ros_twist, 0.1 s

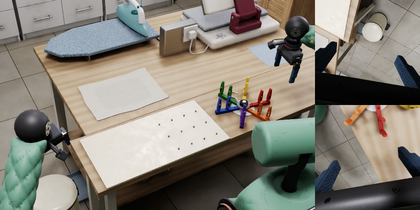R 615 -433 225, 1 0 -100, 99 -11 1, 110. L 454 567 296, 37 -17 -91, -23 94 -26, 110. Base. Camera -440 630 1214, 69 -32 -65, -40 -92 3

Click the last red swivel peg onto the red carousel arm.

right_twist: {linear: {x: 0.004, y: 0.000, z: -0.002}, angular: {x: 0.00, y: 0.00, z: 0.00}}
right_gripper: {position: 0.110}
left_twist: {linear: {x: 0.004, y: 0.000, z: -0.002}, angular: {x: 0.00, y: 0.00, z: 0.00}}
left_gripper: {position: 0.110}
cmd_vel: {linear: {x: 0.000, y: 0.000}, angular: {z: 0.00}}
